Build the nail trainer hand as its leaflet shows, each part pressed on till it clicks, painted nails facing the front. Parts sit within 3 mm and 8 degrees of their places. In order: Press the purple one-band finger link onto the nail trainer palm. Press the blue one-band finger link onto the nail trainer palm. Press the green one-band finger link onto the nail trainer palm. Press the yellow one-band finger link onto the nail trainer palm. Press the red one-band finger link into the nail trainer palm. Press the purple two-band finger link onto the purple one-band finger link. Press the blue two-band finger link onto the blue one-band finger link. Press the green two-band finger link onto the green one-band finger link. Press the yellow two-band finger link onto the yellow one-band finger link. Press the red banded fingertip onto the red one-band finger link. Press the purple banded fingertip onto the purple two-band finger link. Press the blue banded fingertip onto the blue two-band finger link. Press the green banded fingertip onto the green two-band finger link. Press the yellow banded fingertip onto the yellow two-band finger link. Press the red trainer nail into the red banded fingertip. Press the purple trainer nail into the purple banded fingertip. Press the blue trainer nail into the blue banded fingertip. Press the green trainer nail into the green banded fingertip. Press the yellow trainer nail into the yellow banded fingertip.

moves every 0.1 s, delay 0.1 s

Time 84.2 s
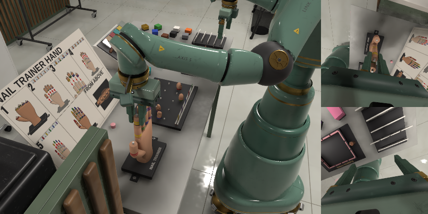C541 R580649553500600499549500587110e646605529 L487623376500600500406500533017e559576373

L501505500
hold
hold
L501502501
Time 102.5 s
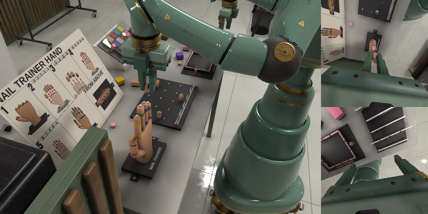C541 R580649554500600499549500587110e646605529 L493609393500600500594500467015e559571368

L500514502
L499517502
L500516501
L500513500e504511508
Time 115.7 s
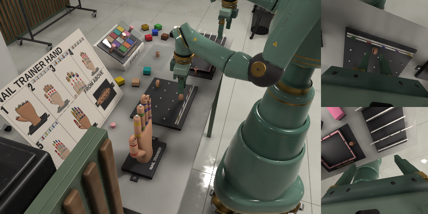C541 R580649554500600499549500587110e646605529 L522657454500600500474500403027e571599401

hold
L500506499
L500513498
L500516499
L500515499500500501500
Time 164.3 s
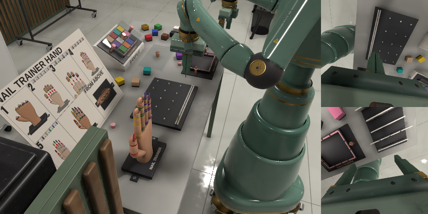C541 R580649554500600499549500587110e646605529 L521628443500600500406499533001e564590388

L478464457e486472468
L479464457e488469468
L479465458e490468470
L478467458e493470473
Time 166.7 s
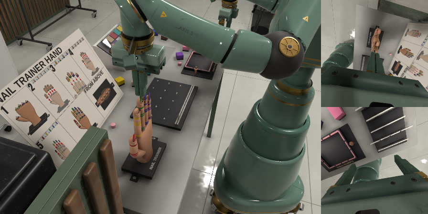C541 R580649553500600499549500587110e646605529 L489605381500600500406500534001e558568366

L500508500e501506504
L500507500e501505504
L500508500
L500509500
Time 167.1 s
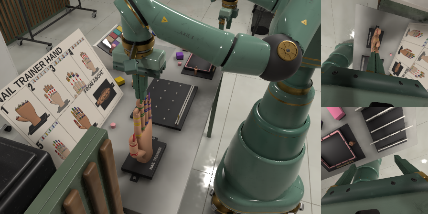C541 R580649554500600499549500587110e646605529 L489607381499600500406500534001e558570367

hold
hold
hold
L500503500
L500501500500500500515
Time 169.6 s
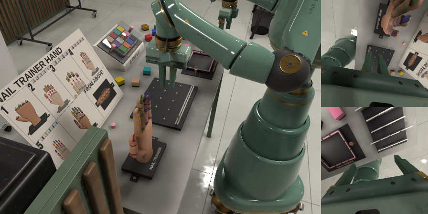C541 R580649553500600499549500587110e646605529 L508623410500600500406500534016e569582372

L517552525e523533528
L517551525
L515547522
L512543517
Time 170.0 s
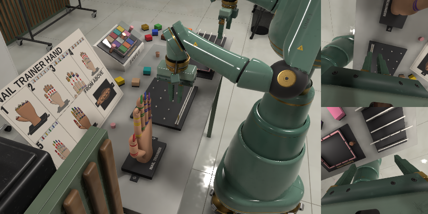C541 R580649554500600499549500587110e646605529 L516647421500600500406501534016e577594383

L508535510
L505527505
L502514502
hold
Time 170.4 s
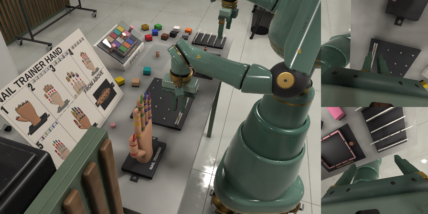C541 R580649554500600499549500587110e646605529 L518657424500600500406500534016e580596387

hold
hold
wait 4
L500504499500499500500
L500509499
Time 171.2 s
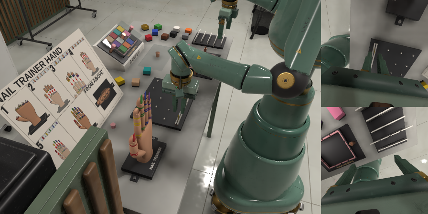C541 R580649554500600499549500587110e646605529 L517658423500600500406500533016e580596386

L500512500
L500511500e503503506
L501510500
L501507500
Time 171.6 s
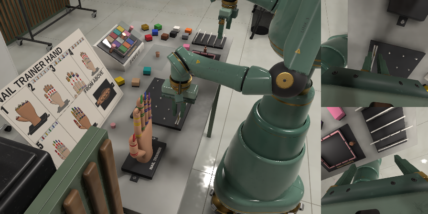C541 R580649554500600499549500587110e646605529 L518663423500600500406500533016e580597389

L500504500
L500502500500500500484
hold
hold
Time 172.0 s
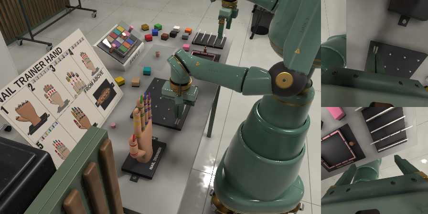C541 R580649554500600499549500587110e646605529 L517664423500600500406500533001e580597389

hold
L500498500
L500490500
L500479500
L499468498
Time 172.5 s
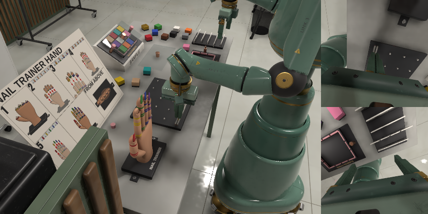C541 R580649554500600499549500587110e646605529 L517659423500600500406500533001e580597388

L497461495
L494454490
L491449485e487487483
L487446480e482481479
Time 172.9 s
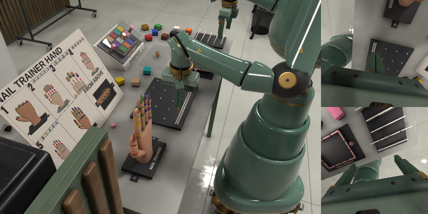C541 R580649554500600499549500587110e646605529 L515640419500600500406500533001e577593381

L484443476e477472473
L483443474e474464469
L484445474e476459469
L484446474e478457471
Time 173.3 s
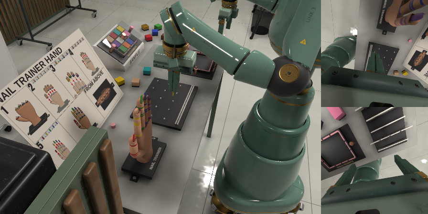C541 R580649554500600499549500587110e646605529 L509619410499600500406500533001e567578369

L484452474e482460477
L484459474e486465482
L483464474e490470487
L484473475
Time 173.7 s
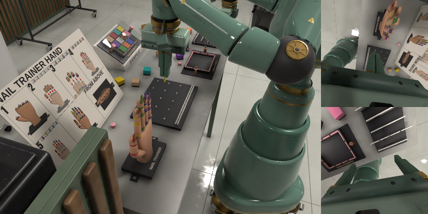C541 R580649554500600499549500587110e646605529 L503600399500600500406500533001e561563361

L484479474
L485487474e496485494
L484492474e497488496
L484499474
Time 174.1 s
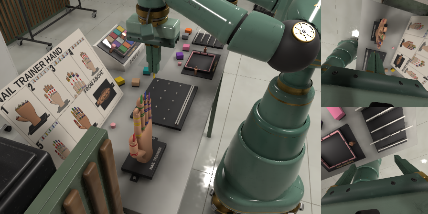C541 R580649554500600499549500587110e646605529 L495592387500600500406500533001e559557359

L485504475
L488510479
L490514484500500501500
L493519490
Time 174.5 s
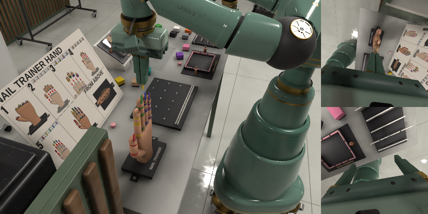C541 R580649554500600499549500587110e646605529 L489596377500600501406500533001e557559361

L496521494
L499515497e501515508
hold
hold
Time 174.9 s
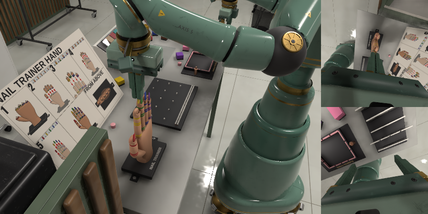C541 R580649553500600499549500587110e646605529 L488602375500600501406500533001e558565364

hold
L499506501
L498512501499500500500
L498514500
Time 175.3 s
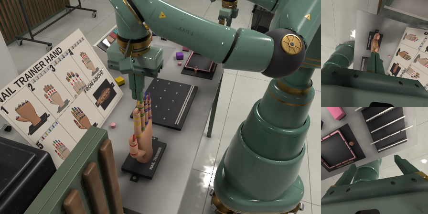C541 R580649553500600499549500587110e646605529 L488603376500600500406500533001e557567366

L499514500
L501512500
L501509500
L500507500
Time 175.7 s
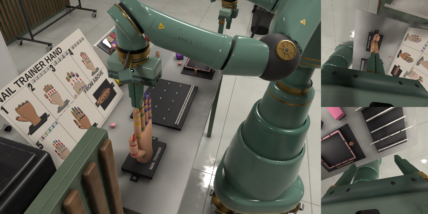C541 R580649553500600499549500587110e646605529 L487609375500600499406500533001e558570367

L500507501
L500508501
L500508501
L501506501
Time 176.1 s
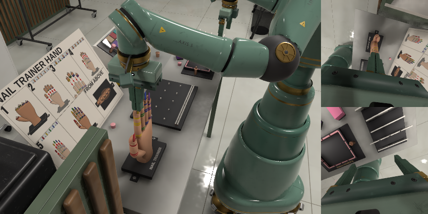C541 R580649554500600499549500587110e646605529 L487611375500600499406500533001e558571368

hold
hold
L500503501
L500501501501500499515
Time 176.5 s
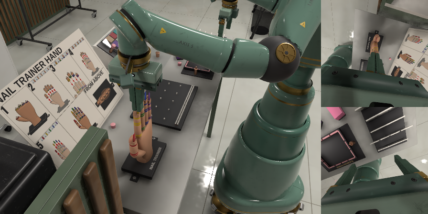C541 R580649554500600499549500587110e646605529 L488611375500600499406500533001e558571368

L500500501
Le500503503
hold
L501498500500500500540
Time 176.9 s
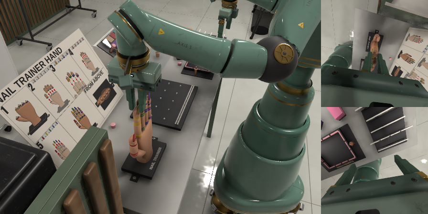C541 R580649554500600499549500587110e646605529 L487611376500600500406500533030e558571369

L500492500500500500540
L500485500500500500515
L500480500
L502477500
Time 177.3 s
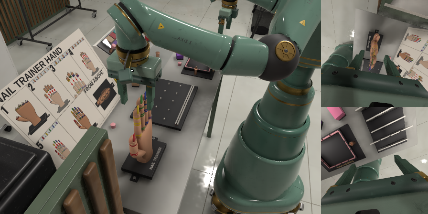C541 R580649553500600499549500587110e646605529 L487606376500600500406500533060e557568367

L506478500
L513480501
L525483501
L536486502
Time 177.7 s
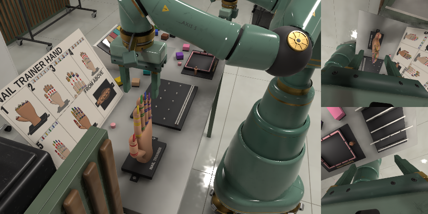C541 R579649554500600499549500587110e646605529 L495596376500600499406500533060e561562360

L541489503
L540491503
L530493502
L519496501
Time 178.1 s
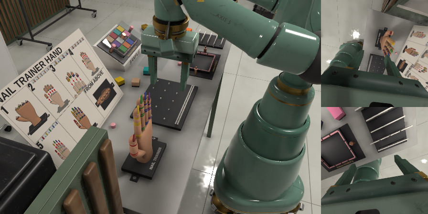C541 R580649554500600499549500587110e646605529 L510593377499600500406499533060e574561353

R500500500 L509498500
L503499500
hold
hold
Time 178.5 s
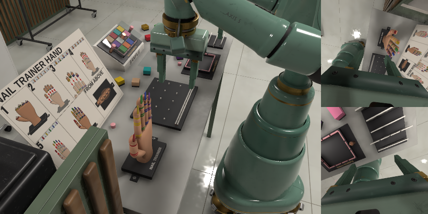C541 R580649553500600499549500587110e646605529 L511593377500600500406500533060e575560352

hold
hold
L501500501
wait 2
L500500500
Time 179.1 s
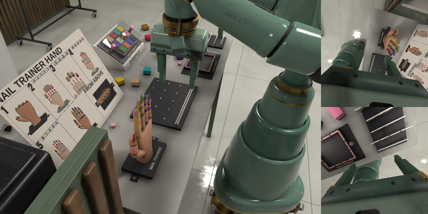C541 R580649554500600499549500587110e646605529 L511593378500600500406500533060e575560352

hold
hold
hold
hold
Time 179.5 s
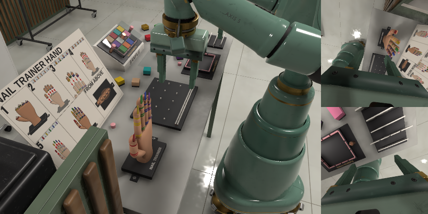C541 R580649554500600499549500587110e646605529 L511593378500600500406500533060e575560352

hold
hold
hold
hold
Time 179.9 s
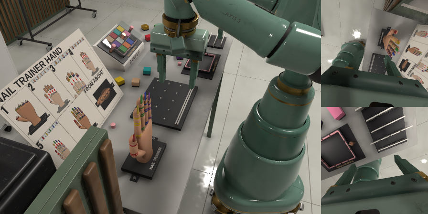C541 R580649554500600499549500587110e646605529 L511593378500600500406500533060e575560352

done
